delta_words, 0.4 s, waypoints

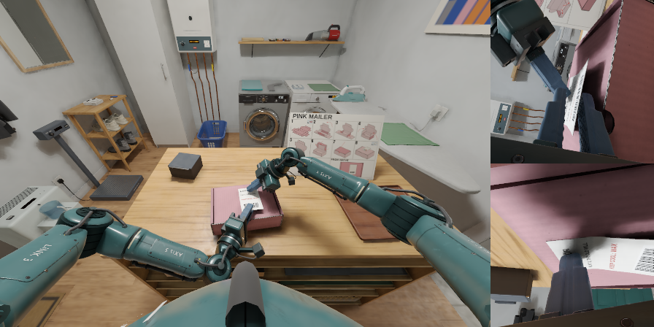R 21 481 424, -63 77 5, 14 18 -97, 0. L 15 478 327, 41 11 91, 4 99 -14, 14. Base. Head 0 40. Camera 572, 0 64 77, 100 0 0

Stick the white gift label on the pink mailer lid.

R right 1 down 8 near 5 tipright 1 L right 1 down 9 near 42 tipnear 5 tipright 1 open 1 B499500500
